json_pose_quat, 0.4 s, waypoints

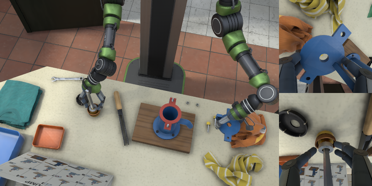R 526 -253 58, 46 5 -88, -9 100 1, 45, tips 0 -32 145, 12 30 146, -12 31 146. L 551 370 160, 12 -17 -98, 48 -85 20, 66, tips 0 43 143, 12 -41 145, -12 -39 145. Camera 1038 64 1277, -45 -8 -89, -18 98 1
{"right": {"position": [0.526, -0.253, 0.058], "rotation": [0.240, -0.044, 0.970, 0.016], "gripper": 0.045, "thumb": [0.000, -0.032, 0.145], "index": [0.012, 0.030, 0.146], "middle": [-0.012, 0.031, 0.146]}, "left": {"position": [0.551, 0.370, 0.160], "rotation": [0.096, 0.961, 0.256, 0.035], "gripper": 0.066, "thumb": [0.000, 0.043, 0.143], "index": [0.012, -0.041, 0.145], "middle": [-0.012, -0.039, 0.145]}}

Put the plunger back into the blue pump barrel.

{"right": {"position": [0.526, -0.253, 0.070], "rotation": [0.238, -0.042, 0.970, 0.010], "gripper": 0.046, "thumb": [0.000, -0.032, 0.146], "index": [0.012, 0.031, 0.146], "middle": [-0.012, 0.031, 0.147]}, "left": {"position": [0.551, 0.370, 0.162], "rotation": [0.093, 0.962, 0.253, 0.037], "gripper": 0.051, "thumb": [0.000, 0.014, 0.137], "index": [0.012, -0.021, 0.143], "middle": [-0.012, -0.023, 0.142]}}
